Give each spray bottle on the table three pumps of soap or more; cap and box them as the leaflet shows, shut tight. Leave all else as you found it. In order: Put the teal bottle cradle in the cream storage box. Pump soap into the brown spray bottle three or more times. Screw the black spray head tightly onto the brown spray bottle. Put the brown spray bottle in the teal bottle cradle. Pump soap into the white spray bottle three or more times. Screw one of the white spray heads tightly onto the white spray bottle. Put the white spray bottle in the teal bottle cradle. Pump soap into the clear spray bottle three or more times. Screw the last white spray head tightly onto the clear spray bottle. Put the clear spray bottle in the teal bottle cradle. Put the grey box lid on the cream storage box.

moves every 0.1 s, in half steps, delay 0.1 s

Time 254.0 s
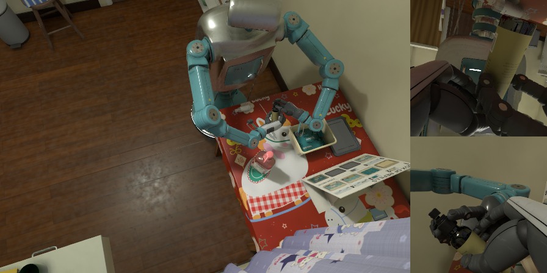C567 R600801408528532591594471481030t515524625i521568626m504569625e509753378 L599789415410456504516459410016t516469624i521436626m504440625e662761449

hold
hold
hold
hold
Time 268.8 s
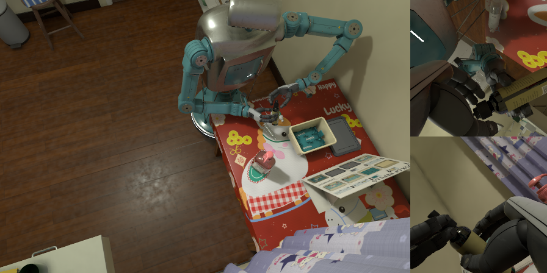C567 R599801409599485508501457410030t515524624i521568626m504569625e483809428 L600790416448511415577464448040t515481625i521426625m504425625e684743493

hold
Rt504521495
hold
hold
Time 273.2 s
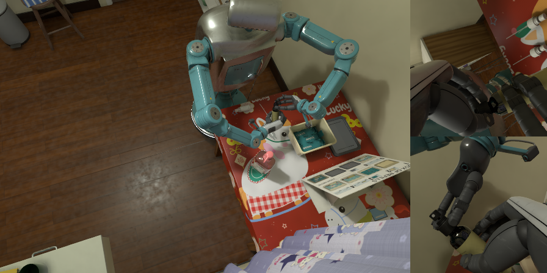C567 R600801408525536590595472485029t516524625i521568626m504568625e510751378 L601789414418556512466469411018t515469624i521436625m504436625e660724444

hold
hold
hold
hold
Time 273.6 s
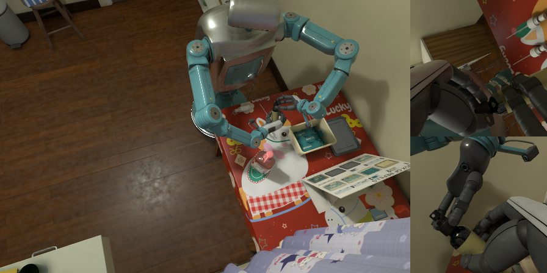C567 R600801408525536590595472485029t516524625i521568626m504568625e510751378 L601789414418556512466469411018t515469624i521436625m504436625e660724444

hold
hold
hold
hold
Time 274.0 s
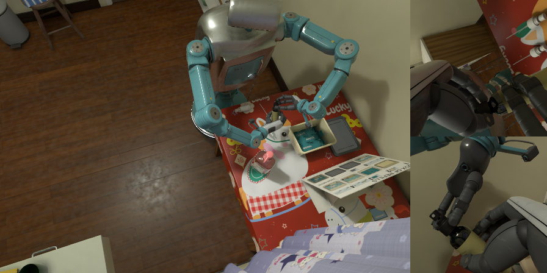C567 R600801408525536590595472485029t516524625i521568626m504568625e510751378 L601789414418556512466469411018t515469624i521436625m504436625e660724444

hold
hold
hold
hold
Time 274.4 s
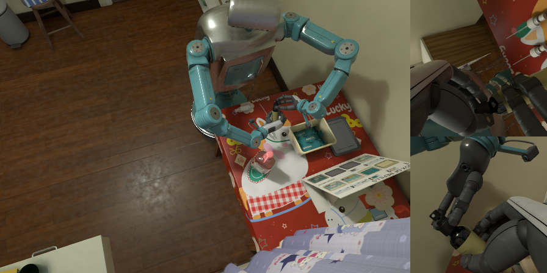C567 R600801408525536590595472485029t516524625i521568626m504568625e510751378 L601789414418556512466469411018t515469624i521436625m504436625e660724444

hold
hold
hold
hold
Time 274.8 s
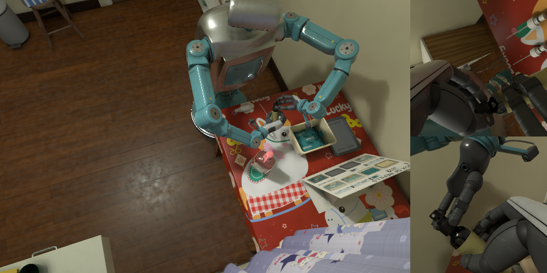C567 R600801408525536590595472485029t516524625i521568626m504568625e510751378 L601789414418556512466469411018t515469624i521436625m504436625e660724444

hold
hold
hold
Rt499521495
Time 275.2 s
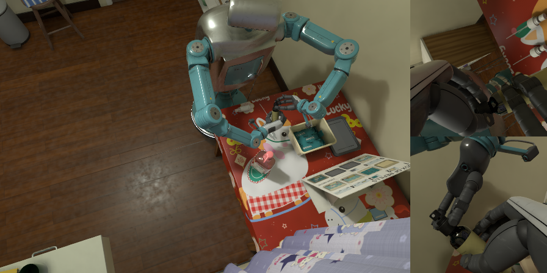C567 R600801408525536590595472485029t516524625i521568626m504568625e510751378 L601789414418556512466469411018t515469624i521436625m504436625e660724444

hold
hold
hold
hold
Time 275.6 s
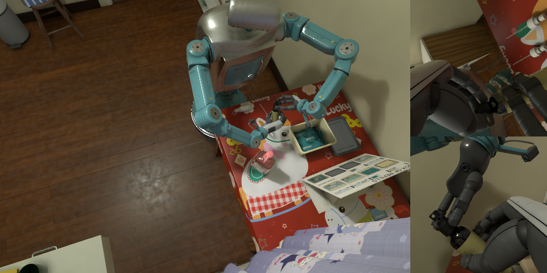C567 R600801408525536590595472485029t515524625i521568626m504569625e510751378 L601789414418556512466469411018t515469624i521436625m504436625e660724444

hold
hold
hold
hold
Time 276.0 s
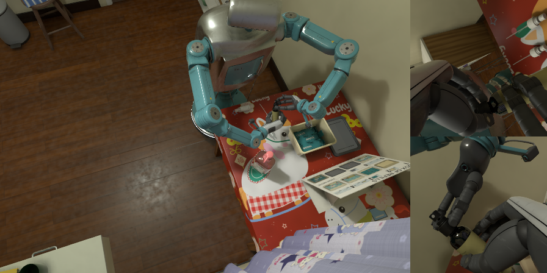C567 R600801408525536590595472485029t515524625i521568626m504569625e510751378 L601789414418556512466469411018t515469624i521436625m504436625e660724444

hold
hold
hold
hold
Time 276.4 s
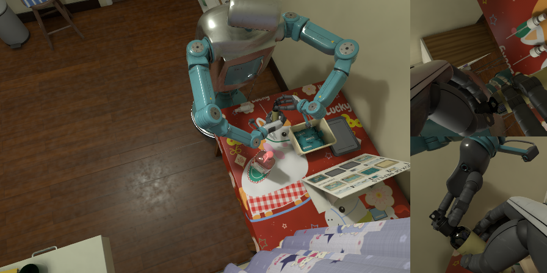C567 R600801408525536590595472485029t515524625i521568626m504569625e510750378 L601789414418556512466469411018t515469624i521436625m504436625e660724444

hold
hold
hold
hold
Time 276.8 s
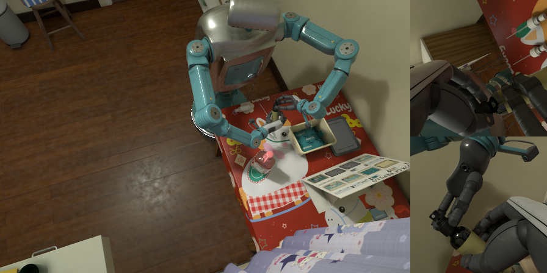C567 R600801408525536590595472485029t515524625i521568626m504569625e510751378 L601789414418556512466469411018t515469624i521436625m504436625e660724444

hold
hold
hold
hold
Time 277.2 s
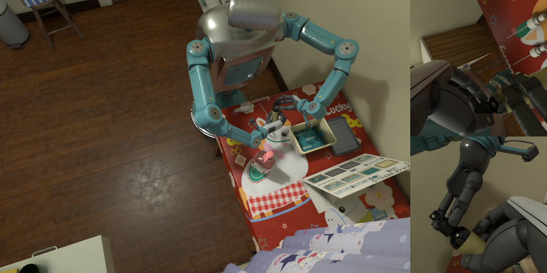C567 R600801408525536590595472485029t515524625i521568626m504569625e510751378 L601789414418556512466469411018t515469624i521436625m504436625e660724444

Rt501521494i500485496
hold
hold
hold
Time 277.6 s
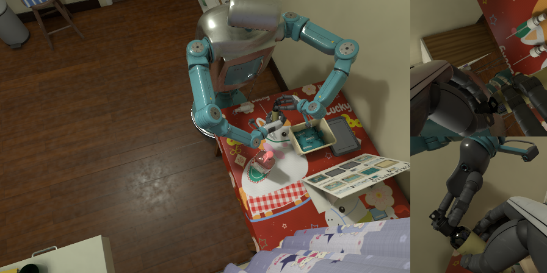C567 R600801408525536590595472485029t515524625i521568626m504569625e510751378 L601789414418556512466469411018t515469624i521436625m504436625e660724444

hold
hold
hold
hold
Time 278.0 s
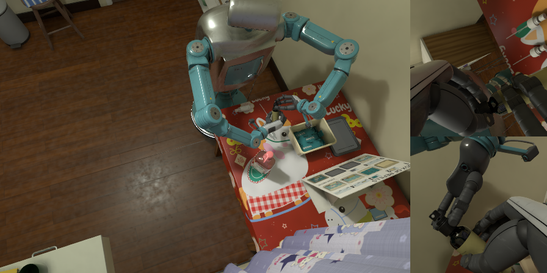C567 R600801408525536590595472485029t515524625i521568626m504569625e510751378 L601789414418556512466469411018t515469624i521436625m504436625e660724444

Rt501524492i499482495m500494498
Rt502531489i499478493m500492497
Rt502531488m500491497
Ri499477492
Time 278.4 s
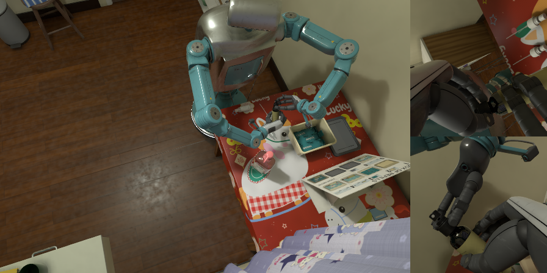C567 R600801408525536590595472485029t515524625i521568626m504569625e510751378 L601789414418556512466469411018t515469624i521436625m504436625e660724444

hold
Rt502531489
hold
hold
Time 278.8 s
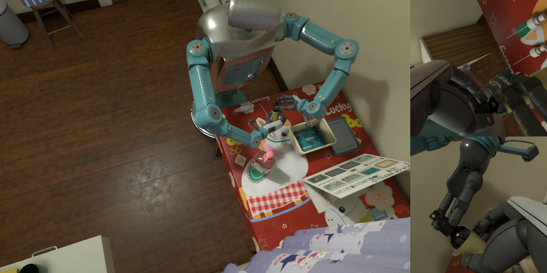C567 R600801408525536590595472485029t515525624i521568626m503569625e510751378 L601789414418556512466469411018t515469624i521436625m504436625e660724444

L500500498503514493500t502485495i499512496m501506497
L499498494507528486500t503475490i499518493m501510495
L496498493509536484500t504469487i499522491m501512495
L494498493509536484500i498523491
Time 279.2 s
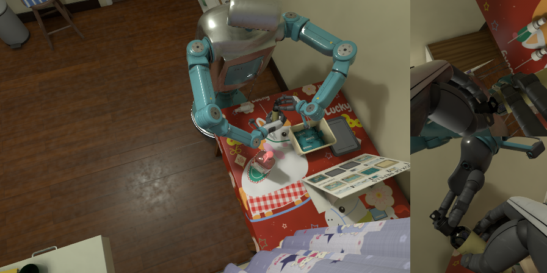C567 R601801408525536590595472485029t515525624i521568626m503569625e510751378 L601789414422559521456472414017t515468624i521436625m504436625e656724440

L494498493508536482500t504469487i498524490m500512495
L494498493508536482500t505465484i497527488m500513494e434498461
L495500495509536484500e438498468
L493500495509532484500
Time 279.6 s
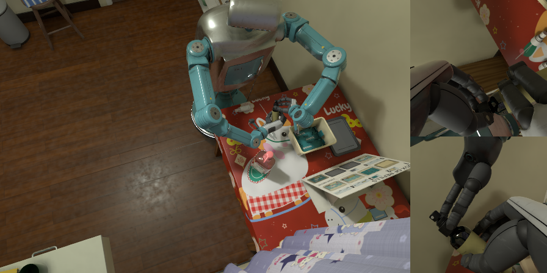C567 R600801408525536590595472485029t515524624i521568626m503568625e510751378 L600789414438566543433484428015t516467624i524438625m504437625e644724432

L495500497506520489500m501514493
hold
L498502502500502500500t503473486i496517492m501508498
Lt503472485i495518492
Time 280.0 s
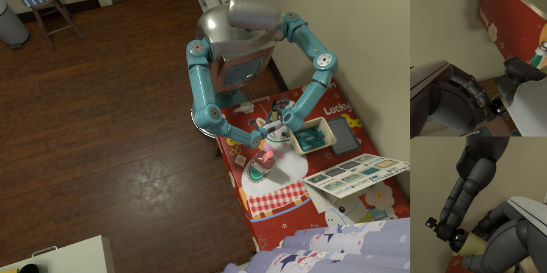C567 R600801408525537590595472485029t512524624i521567626m504569625e510751378 L600789413451568554422493438000t517458622i525444623m504445621e636724428

R500498500500500500500t506532489i499479493
R502498500 Lt502481489i493511495
R502498498t509532489 Lt502490495i495507497m500504499
Lt502492496
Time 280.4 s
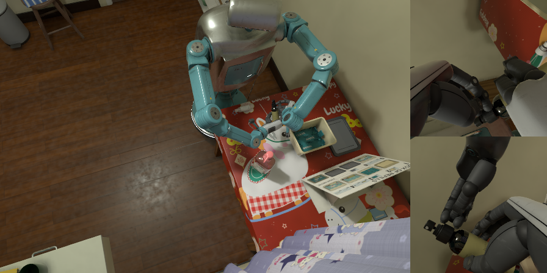C567 R600801408524537590595472486029t511524624i521566626m504569625e510750378 L600789413451568554421493438000t517441614i524455620m505449621e635724428

L500502500498496502500t503497499i498507497m500503500
Rt510533489 L500500500498494502500t501518510i500493505m500497504
Lt501517510m500499504
Lt501516509i500495504m500500503
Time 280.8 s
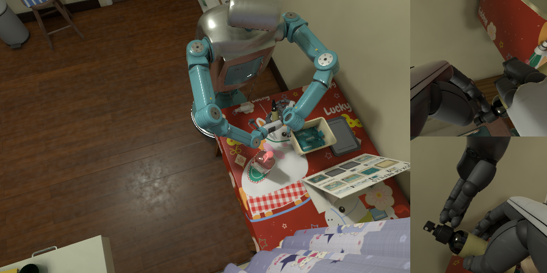C567 R600801408524537590595472486029t511524624i521566626m504569625e510750378 L600789413449568553423492437000t514441615i521453621m504449622e637724428

R500500500500500500500 L500500500t501515506i500498500m500498501
Rt511533488 Lt501505502i500506498m500502500
Lt502496497i500512496m501505498
Lt502493495i500513495m501506498
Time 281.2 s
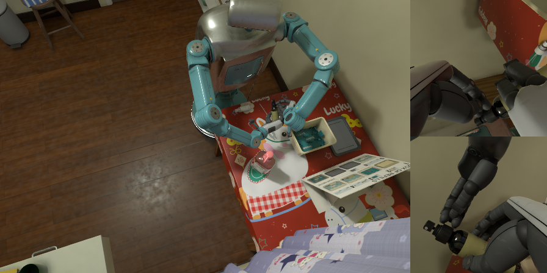C567 R600801408524537590595471486029t512523624i521566626m504569625e510751378 L600789413449568553423491437000t514442617i522450624m503449624e637724428

Lt501493495
Rt511533488 Lt499496497i497504498m500503499
Lt498504501i499499501m500501500
Lt498511504i499494502m500498501
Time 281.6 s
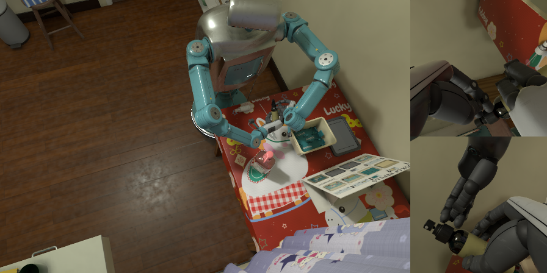C567 R600801408524537590595471486029t512523624i521566626m504569625e510751378 L600789413449568553423491437000t515442616i524456623m504451624e637724428

Lt497514506i499493503m500497502
Rt512534488
hold
Li501498500
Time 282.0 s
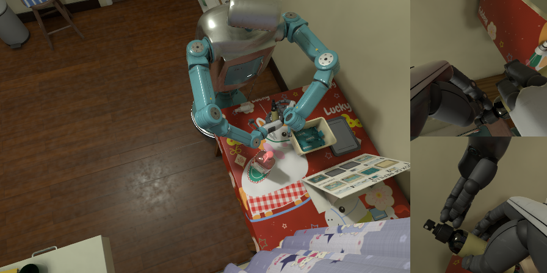C567 R600801408524537590595471486029t513523624i521566626m504568624e510751378 L600789413449568553423491437000t514445617i524450625m504451624e637724428

Lt497512504i501498500
Li501498501
Lt496513504i501497502
Lt496513504
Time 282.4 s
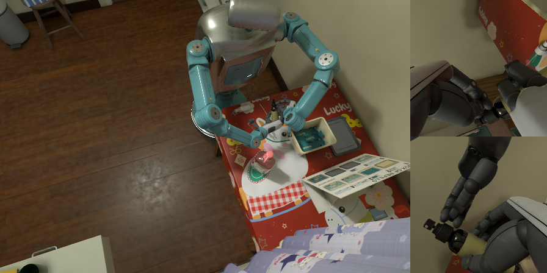C567 R600801408524537590595471487029t514523625i521566626m504568624e510751378 L601789413449568553423492437000t515445617i524450625m504451624e637724428

Li501498501
hold
Rt512533488i499481493m500493498 Lt495512504i502495502m499496502
Rt512530489i499483494 L498500498t495516504i503493501m499492502
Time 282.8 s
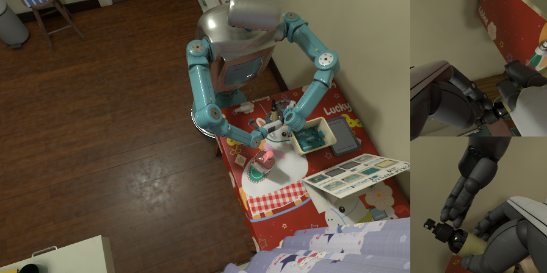C567 R600801408524537590595471487029t514523625i521566626m504568624e510751378 L601789413449568553423492437000t515446617i525450626m504451624e637724428

Rt512529491i499484495m500494499 L502498498t495527505i503483503m498484503
Rt511528491i499485495m500495499 L500498498t495534504i502477503m499480503
Rt509527492m500496499 Lt498527502i501481501m500484501
Rt505525492m500497499 L498500500t501515501i498485500m500485500
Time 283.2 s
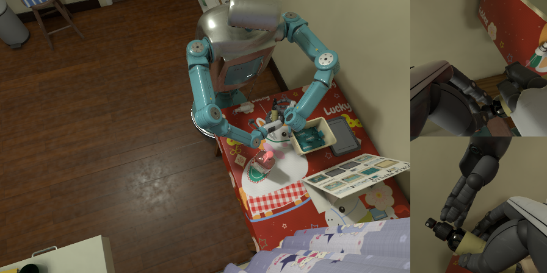C567 R600801408524537590595471486029t520523625i521567626m504567624e510751378 L601788413449568553423491437015t510468621i527438628m502439626e637724428

Rt503524493 Lt502506501i498493498m501486499
Rt500523493 Lt502501501i497496498m502489499
Rt498523494m500498500 Lt502499501i497499498
Lt502499501i497501499m501500500
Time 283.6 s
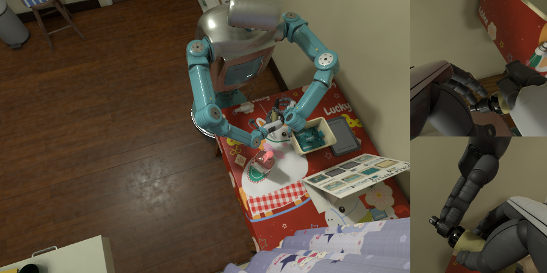C567 R600801408524537590595472486028t523524624i520568626m503567624e510750378 L601788413449568553423491437045t512483622i525424628m503422625e637724428

Rt498522494 Lt502499501m500504500
Lm500505501
Lt501499501
Rt498522493 Li499500499
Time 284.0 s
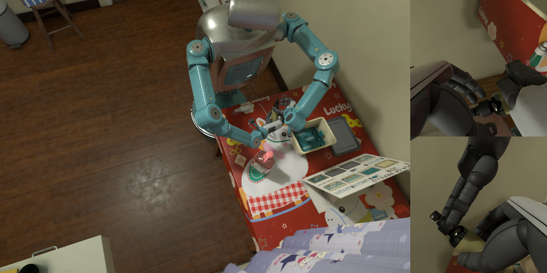C567 R600801408524537590595472486029t520524625i520568626m503568625e510750378 L601788413449568553423491437043t514482623i522425626m504424625e637724428

L502500500
Lt501499501i499500499
hold
hold
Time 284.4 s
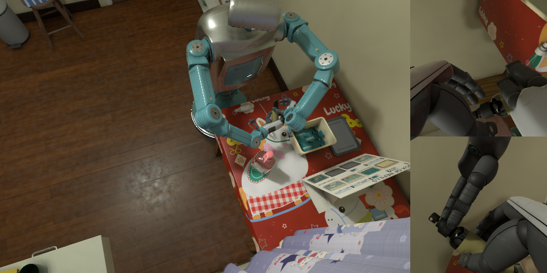C567 R600801408524537590595472486029t518524624i520568626m503568625e510750378 L601788413449568553423491436041t514481624i521425626m504425626e637724428

hold
Rt500522494i501483495m501495498
hold
hold
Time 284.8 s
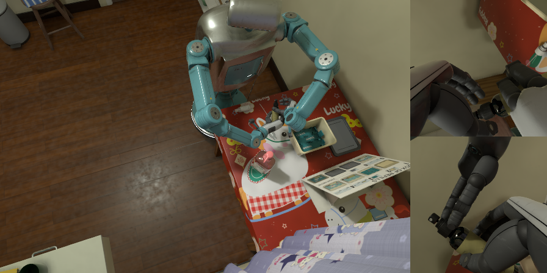C567 R600801408524537590595472486029t517524624i520568626m503569625e510750378 L601788413449568553423491436040t515480625i521425625m504425626e637724428

hold
hold
hold
hold
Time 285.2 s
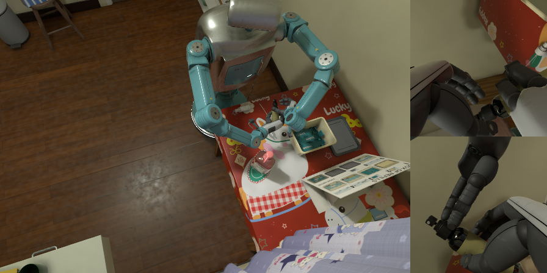C567 R600801408524537590595472486030t516524624i522568626m504569625e510750378 L601788413449568553423491436040t515480625i521425625m504425626e637724428

hold
hold
hold
hold
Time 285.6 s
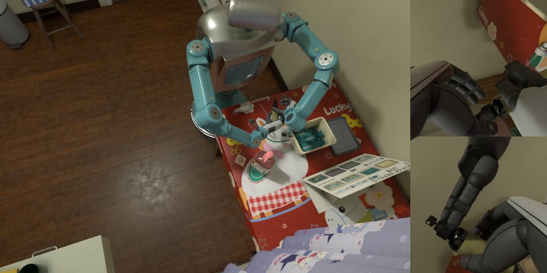C567 R600801408524537590595472486030t516524624i522568626m504569625e510750378 L601788413449568553423491436040t515480625i521425625m504425626e637724428

hold
hold
hold
hold
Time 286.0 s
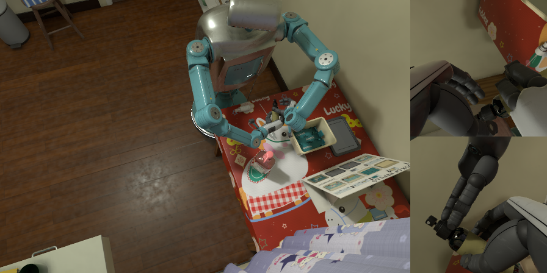C567 R600801408524537590595472486030t516524624i522568626m504569625e510750378 L601788413449568553423491436040t515480625i521425625m504425626e637724428

hold
hold
hold
hold
